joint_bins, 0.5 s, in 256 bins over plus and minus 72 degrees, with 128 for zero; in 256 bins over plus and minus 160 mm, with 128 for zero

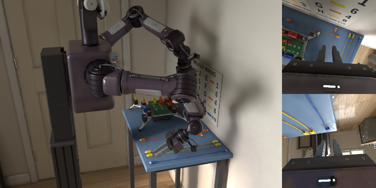R joints 90 26 -131 85 -76 52 146, 307 -176 57, -79 13 -60, -16 -99 0, 22. L joints 126 13 -120 93 -67 17 2, 550 55 267, 27 6 -96, 24 -97 0, 19. Torso joints 749. Base. Camera -1 -1181 789, 21 90 -38, 97 -23 -2

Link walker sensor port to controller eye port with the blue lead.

123 127 126 121 128 135 125 58 128 128 128 128 128 128 128 44 128 128 128 128
